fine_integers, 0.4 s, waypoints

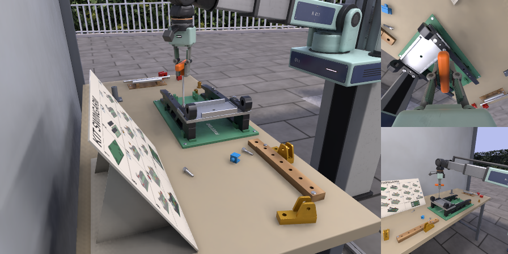R 750 132 1015, 2 -1 -100, 77 -63 2, 16. Base. Camera 1010 989 1237, -28 -86 -43, -95 32 -3
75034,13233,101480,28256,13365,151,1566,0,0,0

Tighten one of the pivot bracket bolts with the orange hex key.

75010,13221,101502,18506,25083,126,0,-1,-13,0
